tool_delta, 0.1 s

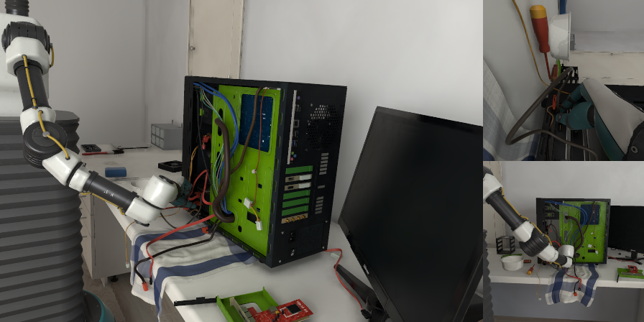R -137 394 1109, 62 58 53, -49 -24 84, 0, tips 14 38 126, 16 52 126, 6 45 63, -11 43 56, -22 42 51. Camera 1188, 1 21 98, 100 -6 0

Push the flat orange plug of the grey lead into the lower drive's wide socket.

R500500499500497500500t502514496i502488495m500499500r500500500l501500500
